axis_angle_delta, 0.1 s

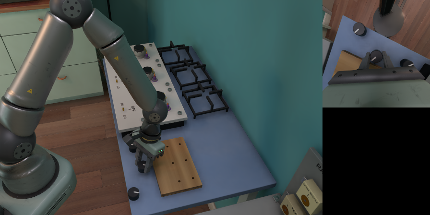R 268 -255 42, -28 8 -96, 27 96 0, 35. Base. Camera -192 -582 854, 63 35 -69, 48 -88 0

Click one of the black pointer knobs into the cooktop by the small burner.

position: 2.4 2.5 2.5; rotation: 0.02 -0.02 1.00 2.1; gripper: 0.0
base: 0.0 0.0 0.0
